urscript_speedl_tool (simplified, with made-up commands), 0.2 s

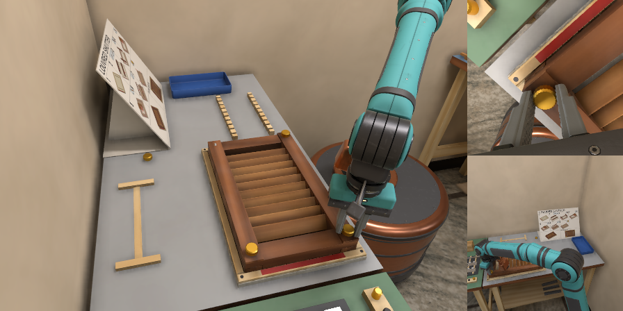R 245 540 447, 0 100 0, -97 0 25, 25. Camera 607, 1 62 78, 100 -2 0

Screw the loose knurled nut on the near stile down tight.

speedl(in_tool([-0.001, 0.000, -0.005, 0.01, -0.01, 0.00]), a=5)
rq_move(174)
